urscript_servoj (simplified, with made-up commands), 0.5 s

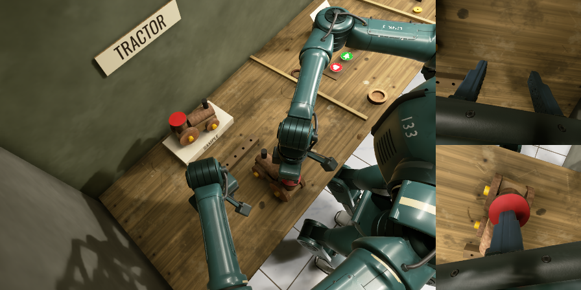R joints 95 -11 -92 93 -85 87 -94, 294 144 124, -1 0 -100, -31 95 0, 0. L joints 109 69 -108 114 -84 87 -151, 403 319 138, 1 0 -100, 26 96 0, 58. Torso joints 347. Base. Camera 203 434 827, 38 -33 -86, -82 -55 -16
right: servoj([1.6563, -0.1901, -1.6059, 1.6300, -1.4801, 1.5136, -1.6420])
right: rq_move(255)
left: servoj([1.9049, 1.2096, -1.8816, 1.9976, -1.4696, 1.5213, -2.6419])
left: rq_move(120)
set_torso([0.347])
set_base([0.000, 0.000, 0.0000])

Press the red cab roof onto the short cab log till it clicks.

right: servoj([1.6229, -0.1954, -1.6468, 1.6219, -1.5115, 1.4819, -1.6455])
left: servoj([1.9027, 1.2073, -1.8823, 1.9882, -1.4676, 1.5202, -2.6490])
set_torso([0.346])
